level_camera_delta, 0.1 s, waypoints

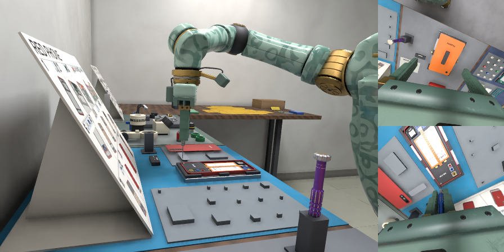R -5 133 625, 0 100 0, -6 0 -100, 13. L 231 -13 150, 0 100 0, 40 0 -91, 110. Base. Camera 221, 1 18 98, 100 -5 0

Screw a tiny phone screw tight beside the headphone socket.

R500504500500501500487 L500500500 B500501500
